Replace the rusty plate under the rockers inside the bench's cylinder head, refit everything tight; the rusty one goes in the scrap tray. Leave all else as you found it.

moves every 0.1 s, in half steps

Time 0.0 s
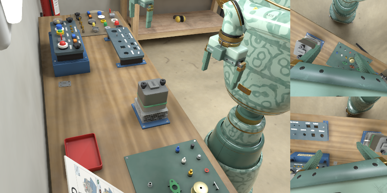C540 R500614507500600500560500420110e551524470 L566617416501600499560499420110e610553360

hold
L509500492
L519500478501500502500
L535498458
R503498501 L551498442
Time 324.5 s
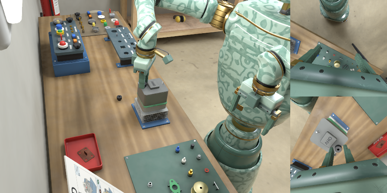C540 R506642435500600500470500405030e509583508 L589638389500600500560500420110e640566340

R500498500500500500470
hold
hold
hold
R502498499500508500500
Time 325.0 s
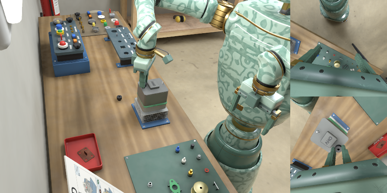C540 R506642436500600500470500405020e509583508 L589638389500600500560500420110e640566340

R502498499500546500500
R501498497498590501500
R501500497499612503500
R501500497499616503500
R501500497499616503500
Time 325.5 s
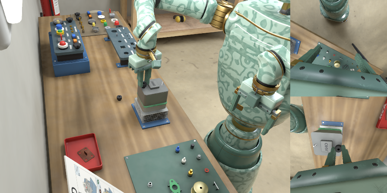C540 R507642436501600500414501449020e509586508 L589638389500600500560500420110e640566340

R501498497499618503500
R498498497498618504500
R498500497498616504500
R498500497501616504500
R498500497501618504500
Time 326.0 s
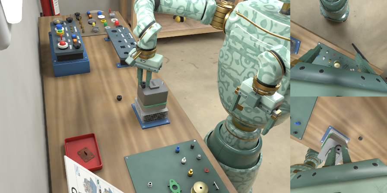C540 R507642436501600500413501548020e508590508 L589638389500600500560500420110e640566340

R498500497501618504500
R498500497501618504500
R496500498501618504500
R496500498501618504500
R496500498501618504500
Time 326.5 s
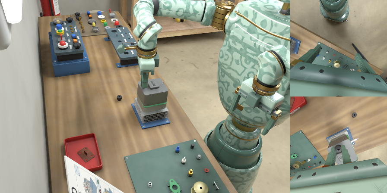C540 R507642436500600500499500600020e508595507 L589638389500600500560500420110e640566340

R496500498501616504500
R496498498499616503500
R497498499499618503500
R497498499499618503500e501530497
R497498499501618504500
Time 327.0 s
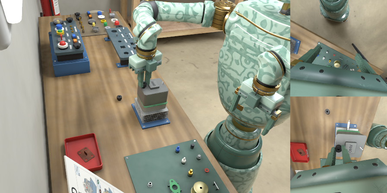C540 R507642435501600501586499551020e508601506 L589638389500600500560500420110e640566340

R499498498501618504500
R499498498499610503500
R499498498499570503500
hold
hold
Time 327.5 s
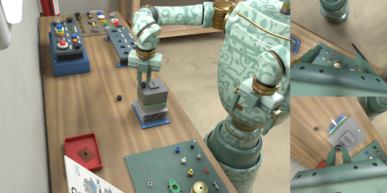C540 R506642435501600501598499481019e508605505 L589638389500600500560500420110e640566340

R500498500
R500498500498500501511
hold
hold
R501500502501500502500
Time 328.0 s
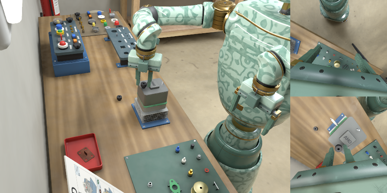C540 R506642435501600500598499481030e508605505 L589638389500600500560500420110e640566340

R500500500501492502500
R500500500500454500500
R501498502499412498500
R501498502501390497500
R501498502500386500500
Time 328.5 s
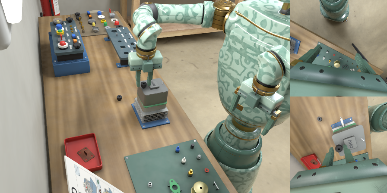C540 R506642435500600501594499533030e508602506 L589638389500600500560500420110e640566340

R500500500500384500500
R500498500499384498500
R500498500501384497500
R501498502502386499500
R501498502500386500500
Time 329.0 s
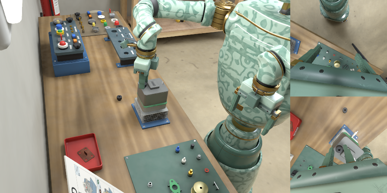C540 R506642435500600501519499598030e508595507 L589638389500600500560500420110e640566340

R501498502499384498500
R501500502499384498500
R500500500499386498500
R500498500500386500500
R500498500502384499500
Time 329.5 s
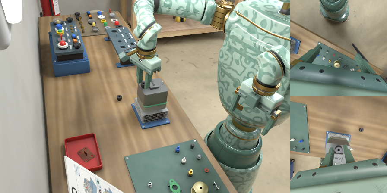C540 R506642435500600500432500573030e508590508 L589638389500600500560500420110e640566340

R501498502501384497500
R501498502501384497500
R500498500499384498500
R502498499499386498500
R501500502499386498500
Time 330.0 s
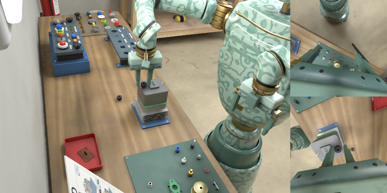C540 R506642435500600499405500468030e509586508 L589638389500600500560500420110e640566340

R501500502500384500500
R501498502500384500500
R502498499501392497500
R500498500501432497500
R500500500500474500500
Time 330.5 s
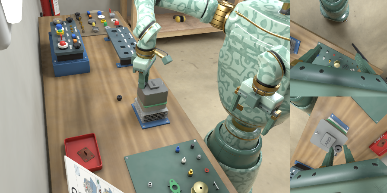C540 R506642435501600500468500405030e509583508 L589638389500600500560500420110e640566340

hold
R501498502500500500470
hold
hold
hold
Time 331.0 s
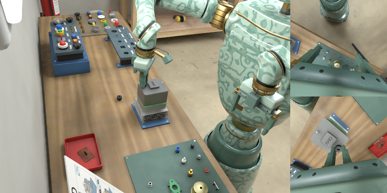C540 R507642435501600500470500405020e510583508 L589638389500600500560500420110e640566340

R499498498500508500500
R499498498501546502500
R499498498499590503500
R499498498499612503500
R499498498499616503500
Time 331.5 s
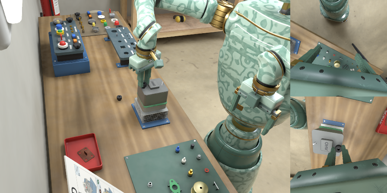C540 R507642436501600500420501440020e509584508 L589638389500600500560500420110e640566340

R499498498499616503500
R499498498498618504500
R499498498498618504500
R498498497499618503500
R498498497499618503500
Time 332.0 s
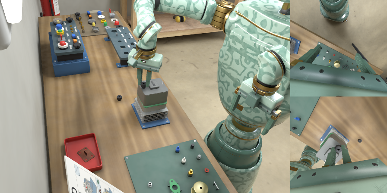C540 R507642436501600500408501540020e509588508 L589638389500600500560500420110e640566340

R498498497501618504500
R498498497501616504500e497524499
R498498497501616504500
R498498497499618503500
R499498498499618503500
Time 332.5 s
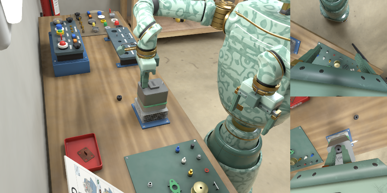C540 R507642436501600500488500599020e508594507 L589638389500600500560500420110e640566340

R497498499501618504500
R499498498501618504500
R499498498499618503500
R499498498499616503500
R499498498499616503500
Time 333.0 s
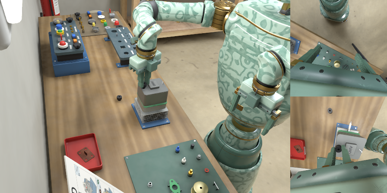C540 R507642436501600501580499560020e508599506 L589638389500600500560500420110e640566340

R499498498499618503500
R499498498499618503500
R499498498499608503500
R499498498499570503500
R499498498499528503500
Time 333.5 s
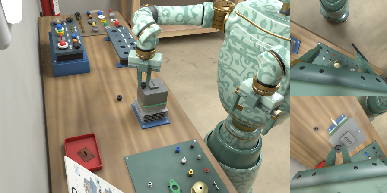C540 R507642436501600501598499481020e508605505 L589638389500600500560500420110e640566340

hold
hold
R499498498499500503511
hold
hold
hold
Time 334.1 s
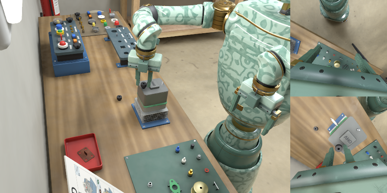C540 R506642435500600500598500481031e508605505 L589638389500600500560500420110e640566340

R501500502500494500500
R501500502500456500500
R501498502500414500500
R501498502499394498500
R501498502501390497500
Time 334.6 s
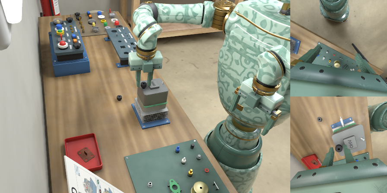C540 R506642435500600500595500531031e508601506 L589638389500600500560500420110e640566340

R500500500502390499500
R500498500500390500500
R500498500499390498500
R501498502499388498500
R501500502500388500500
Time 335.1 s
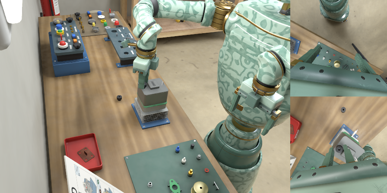C540 R506642435500600500525500597031e508595507 L589638389500600500560500420110e640566340

R501498502500390500500
R500498500501390497500
R500498500501390497500
R500498500500390500500
R503500501500390500500
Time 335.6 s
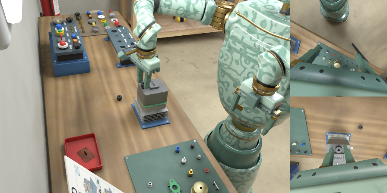C540 R506642435499600500432500573031e508590508 L589638389500600500560500420110e640566340

R503498501499390498500
R500498500501388497500
R500498500501388497500
R501500502499390498500
R501500502499390498500
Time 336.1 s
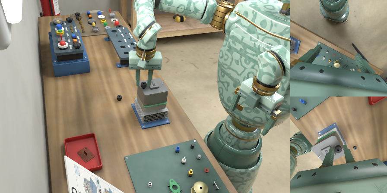C540 R506642435500600499402500482031e509586508 L589638389500600500560500420110e640566340

R501498502500390500500
R500498500500390500500
R501498502501388497500
R500498500501388497500
R501500502499396498500
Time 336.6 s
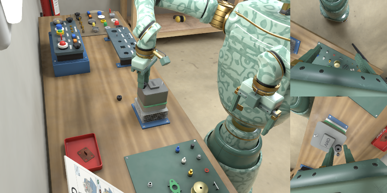C540 R506642435501600500463500407031e509583508 L589638389500600500560500420110e640566340

R500498500500434500500
hold
hold
R501500502500500500470
hold
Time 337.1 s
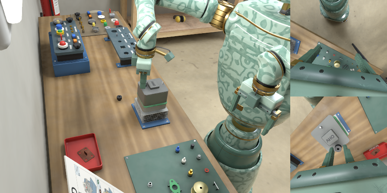C540 R506642435501600500491500400020e510582508 L589638389500600500560500420110e640566340

R502500499
hold
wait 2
R502500499500544500500
R502500499498588501500
R502500499499610503500
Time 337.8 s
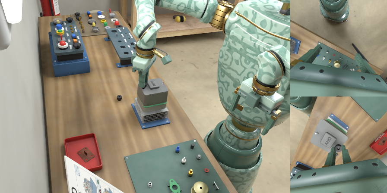C540 R506642436500600500453500412020e509583508 L589638389500600500560500420110e640566340

R501500497499610503500
R501500497498610501500
R501500497498610501500
R499500496499612503500
R499500496499612503500
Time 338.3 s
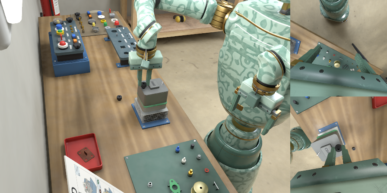C540 R507642436500600501400500491020e509586508 L589638389500600500560500420110e640566340

R499500496499610503500
R498500497498610504500
R497500495498612504500
R497500495498612504500
R497500495498610504500
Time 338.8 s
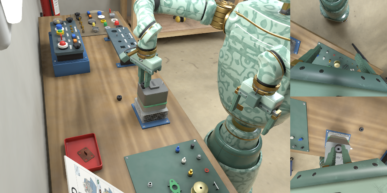C540 R507642436501600500438500578020e508590508 L589638389500600500560500420110e640566340

R495500496501610504500e498524497
R496500498501612504500
R496500498501612504500
R496500498501610504500
R496500498501608504500
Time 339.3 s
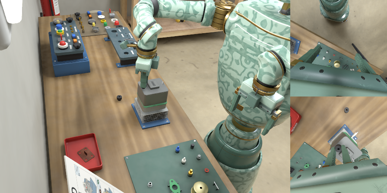C540 R507642435501600501530499595020e508596507 L589638389500600500560500420110e640566340

R496500498501600504500
R496500498499590503500
R497500499499580503500
R497500499499574503500
R497500499499566503500
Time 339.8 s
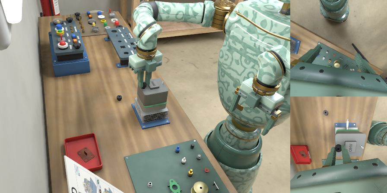C540 R507642435501600501587499549020e508600506 L589638389500600500560500420110e640566340

R497500499499558503500
R497500499499550503500
R498498501499544503500
R498498501499526503500
hold
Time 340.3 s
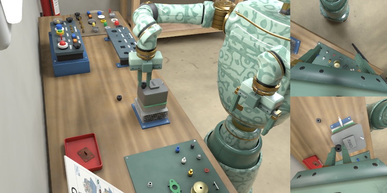C540 R507642435501600501599499516019e508602506 L589638389500600500560500420110e640566340

hold
R498498501500502500511
hold
hold
hold
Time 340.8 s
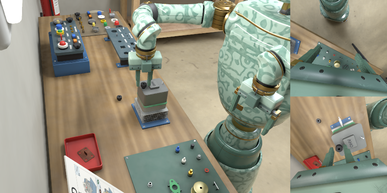C540 R506642435501600501599499515030e508602506 L589638389500600500560500420110e640566340

R502496499499498503500
R501482502499486503500
R496466508500470500508
R474466529501438497500
R450476555501410497500
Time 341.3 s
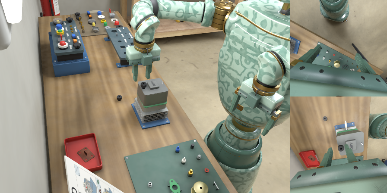C540 R503636439500600501589499546038e508597508 L589638389500600500560500420110e640566340

R433490573499396498500
R428504576500392500500
R433530569500392500500
R439556557502392499500
R454582540502392499500
